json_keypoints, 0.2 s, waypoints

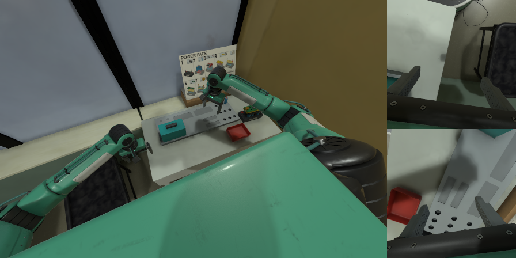R 552 -338 928, 1 1 -100, 85 52 1, 84. L 473 123 845, 0 0 -100, 0 100 0, 110. Base. Camera 120 -30 1494, 50 -23 -83, -41 -91 0
{"right": {"points": [551.5, -338.8, 1047.7, 507.7, -365.4, 927.3, 596.6, -310.8, 928.1]}, "left": {"points": [473.0, 122.5, 965.3, 472.7, 187.6, 845.4, 472.8, 57.6, 845.3]}, "base": [0.0, 0.0, 0.000]}

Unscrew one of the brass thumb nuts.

{"right": {"points": [543.8, -403.3, 1043.5, 493.9, -418.5, 923.5, 593.9, -388.8, 923.6]}, "left": {"points": [473.1, 122.5, 965.2, 472.8, 187.5, 845.3, 472.9, 57.5, 845.2]}, "base": [0.0, -0.1, 0.000]}
